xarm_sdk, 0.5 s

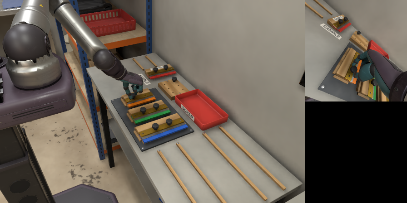R 408 102 905, 0 0 -100, 100 0 0, 7, tips 5 30 124, 24 59 126, 7 45 70, -10 41 62, -21 41 56. Base. Camera 76 -731 1552, 36 71 -61, 89 -46 0
arm.set_servo_cartesian([408.3, 102.5, 904.9, 179.7, 0.0, 89.9])
arm.set_gripper_position(61)
arm.move_thumb(5.4, 30.3, 124.5)
arm.move_index(24.0, 59.4, 125.8)
arm.move_middle(6.8, 45.0, 69.7)
arm.move_ring(-10.1, 41.1, 62.2)
arm.move_little(-21.4, 40.6, 55.7)
base.move(0.0, 0.0, 0.0)

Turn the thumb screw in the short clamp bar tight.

arm.set_servo_cartesian([408.1, 102.7, 904.7, 179.8, 0.0, 89.9])
arm.set_gripper_position(0)
arm.move_thumb(17.0, 33.4, 122.8)
arm.move_index(16.3, 57.0, 123.8)
arm.move_middle(6.8, 45.0, 68.9)
arm.move_ring(-10.2, 41.0, 61.9)
arm.move_little(-21.3, 40.7, 55.3)
